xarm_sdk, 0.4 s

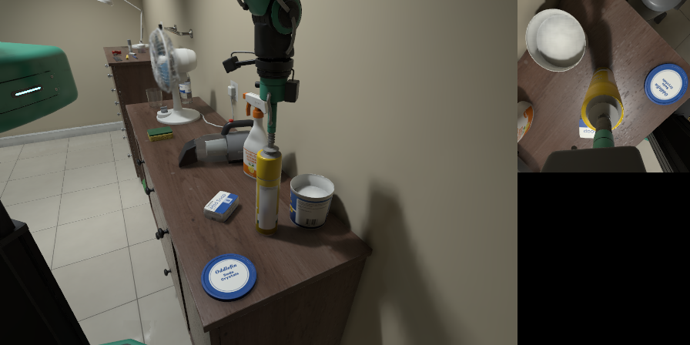R 390 390 211, 0 0 -100, 1 -100 0, 0. Camera 525 -135 497, -25 82 -52, 95 30 2
arm.set_servo_cartesian([389.9, 390.5, 210.7, -179.8, -0.2, 0.5])
arm.set_gripper_position(0)

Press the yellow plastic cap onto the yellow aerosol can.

arm.set_servo_cartesian([389.8, 390.5, 207.7, -179.9, -0.3, 0.5])
arm.set_gripper_position(850)
